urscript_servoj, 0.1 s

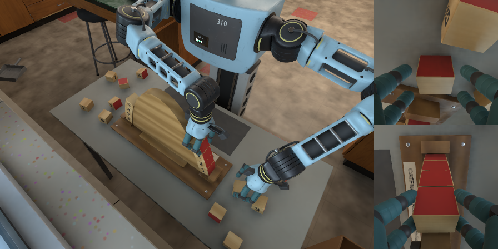R joints 99 -13 -102 73 -78 78 -96, 392 154 926, 0 2 -100, 100 0 0, 40, tips 18 -28 131, 19 28 131, -19 28 131, -19 -28 131. L joints 59 89 -87 116 -88 51 43, 379 330 805, 12 -31 -94, 93 36 0, 56, tips 18 36 131, 19 -36 131, -19 -36 131, -19 36 131. Torso joints 676. Base. Camera 715 360 1520, -48 -38 -79, -61 79 -1
servoj([1.7242, -0.2298, -1.7797, 1.2687, -1.3558, 1.3665, -1.6786]) # right
rq_move(164) # right
set_thumb([0.018, -0.028, 0.131]) # right
set_index([0.019, 0.028, 0.131]) # right
set_middle([-0.019, 0.028, 0.131]) # right
set_ring([-0.019, -0.028, 0.131]) # right
servoj([1.0315, 1.5522, -1.5223, 2.0213, -1.5333, 0.8865, 0.7473]) # left
rq_move(127) # left
set_thumb([0.018, 0.036, 0.131]) # left
set_index([0.019, -0.036, 0.131]) # left
set_middle([-0.019, -0.036, 0.131]) # left
set_ring([-0.019, 0.036, 0.131]) # left
set_torso([0.676])
set_base([0.000, 0.000, 0.0000])

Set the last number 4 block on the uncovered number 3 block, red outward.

servoj([1.7219, -0.2300, -1.7822, 1.2724, -1.3584, 1.3624, -1.6744]) # right
rq_move(195) # right
set_thumb([0.018, -0.027, 0.130]) # right
set_index([0.019, 0.027, 0.131]) # right
set_middle([-0.019, 0.027, 0.131]) # right
set_ring([-0.019, -0.027, 0.131]) # right
servoj([1.0013, 1.5118, -1.5426, 1.9933, -1.5705, 0.8387, 0.7652]) # left
rq_move(130) # left
set_thumb([0.018, 0.033, 0.131]) # left
set_index([0.019, -0.033, 0.131]) # left
set_middle([-0.019, -0.033, 0.131]) # left
set_ring([-0.019, 0.033, 0.131]) # left
set_base([0.000, 0.000, 0.0006])
